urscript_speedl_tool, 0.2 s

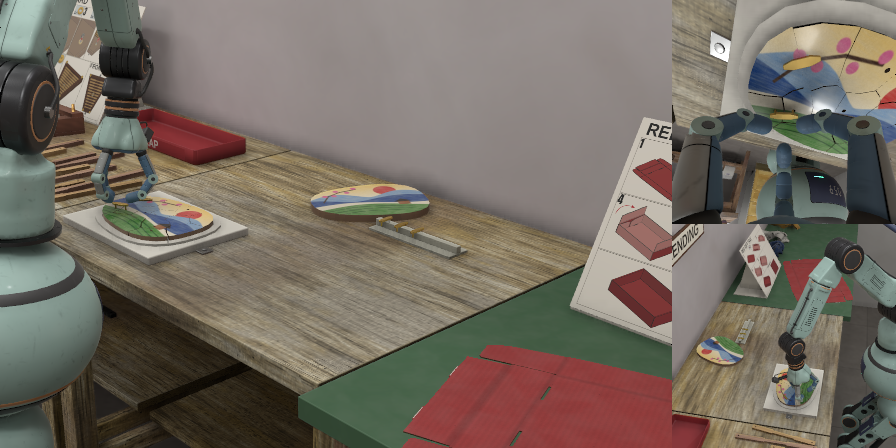R -384 614 1751, -9 97 -21, 64 -11 -76, 31, tips 0 -23 132, 20 12 133, -21 12 133. Base. Camera 660, 0 35 94, 100 -1 0

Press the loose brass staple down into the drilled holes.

speedl(in_tool([0.003, -0.004, 0.005, 0.00, 0.00, 0.00]), a=5)
rq_move(212)
set_thumb([0.000, 0.000, 0.000])
set_index([-0.005, -0.004, 0.000])
set_middle([0.005, -0.003, 0.000])
set_base([0.000, 0.000, 0.00])
